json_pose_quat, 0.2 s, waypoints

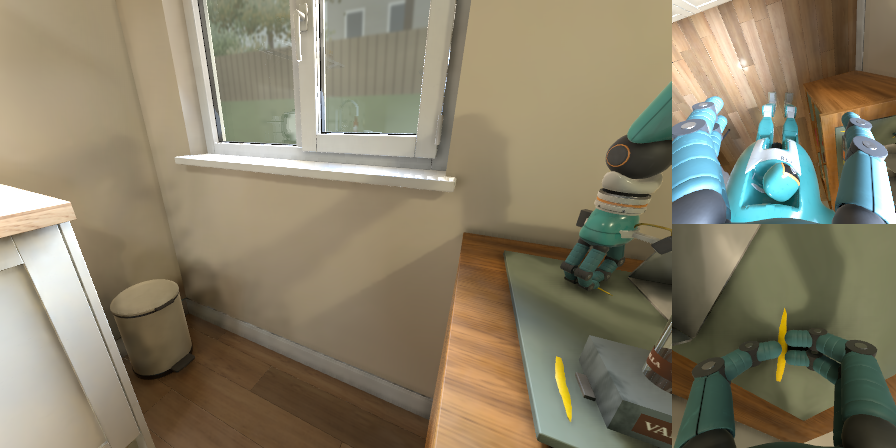R 135 -695 10, 0 -3 -100, 46 89 -3, 2, tips 0 -11 129, 12 9 129, -12 8 130. L 439 -21 428, 1 0 -100, 0 -100 0, 126, tips 0 75 145, 12 -74 147, -12 -74 147. Base. Head -46 21. Camera 173 -66 293, 65 -67 -36, -72 -70 0
{"right": {"position": [0.135, -0.695, 0.010], "rotation": [0.004, 0.237, 0.971, -0.015], "gripper": 0.002, "thumb": [0.000, -0.011, 0.129], "index": [0.012, 0.009, 0.129], "middle": [-0.012, 0.008, 0.130]}, "left": {"position": [0.439, -0.021, 0.428], "rotation": [0.000, -1.000, 0.000, -0.003], "gripper": 0.126, "thumb": [0.000, 0.075, 0.145], "index": [0.012, -0.074, 0.147], "middle": [-0.012, -0.074, 0.147]}, "base": [0.000, 0.000, 0.000], "head": [-0.799, 0.368]}

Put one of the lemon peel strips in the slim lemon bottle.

{"right": {"position": [0.134, -0.695, 0.021], "rotation": [0.003, 0.237, 0.971, -0.015], "gripper": 0.000, "thumb": [0.000, -0.009, 0.128], "index": [0.012, 0.008, 0.130], "middle": [-0.012, 0.006, 0.129]}, "left": {"rotation": [0.000, -1.000, 0.000, 0.000]}, "head": [-0.797, 0.366]}
